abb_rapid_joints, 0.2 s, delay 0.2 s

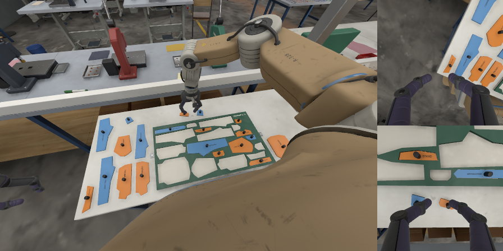R joints 92 20 -116 66 -65 12 66, 474 -251 73, 0 2 -100, 30 95 2, 34, tips 0 -26 146, 0 25 146. L joints 123 55 -127 120 -72 10 -108, 330 364 183, 0 0 -100, 19 -98 0, 33, tips 0 25 146, 0 -25 147. Torso joints 564. Base. Head -28 56. Camera 82 -33 601, 49 -26 -83, -47 -88 0
T_ROB_R: MoveAbsJ [91.9,19.9,-116.5,66.4,-65.3,11.8,66.4], vmax, fine, tool0;
T_ROB_R: g_MoveTo 34.3;
T_ROB_R: Set_thumb [0.0,-25.5,145.6];
T_ROB_R: Set_index [0.0,25.4,146.4];
T_ROB_L: MoveAbsJ [122.9,54.7,-127.0,120.4,-72.4,10.4,-107.7], vmax, fine, tool0;
T_ROB_L: g_MoveTo 33.3;
T_ROB_L: Set_thumb [0.0,25.0,145.6];
T_ROB_L: Set_index [0.0,-24.9,146.7];
Set_torso [564.1];
Set_base [0.0,0.0,0.0];
Set_head [-27.9,56.0];

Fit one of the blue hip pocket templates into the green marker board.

T_ROB_R: MoveAbsJ [90.5,24.5,-121.1,58.4,-62.4,15.7,55.3], vmax, fine, tool0;
T_ROB_R: g_MoveTo 34.8;
T_ROB_R: Set_thumb [0.0,-26.2,146.1];
T_ROB_R: Set_index [0.0,26.2,146.3];
T_ROB_L: Set_thumb [0.0,25.2,145.7];
T_ROB_L: Set_index [0.0,-25.3,146.8];
